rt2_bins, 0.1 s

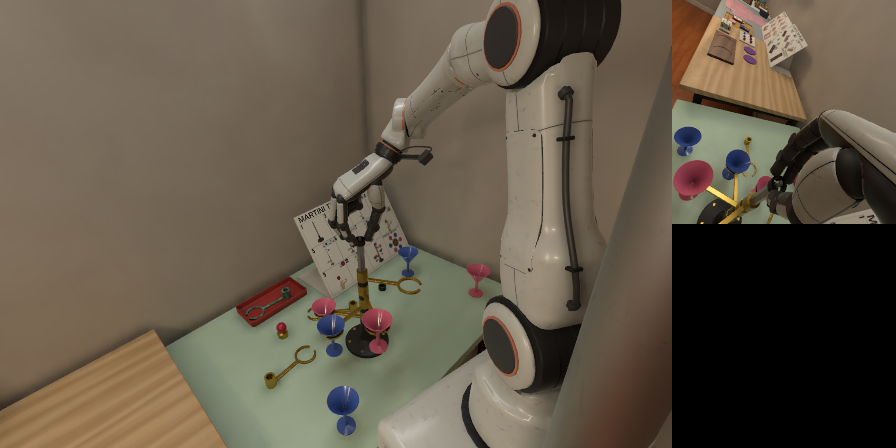R 518 -20 352, -1 3 -100, 31 95 3, 19, tips 22 46 177, 33 86 178, 9 85 177, -15 60 80, -31 59 72. Base. Camera -106 367 790, 78 -41 -48, -51 -86 -9

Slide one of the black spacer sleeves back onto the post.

0 128 128 119 128 129 128 248 128 128 128 128 128 128 128 128 128 128 128 128 128 128 128 128 128 128
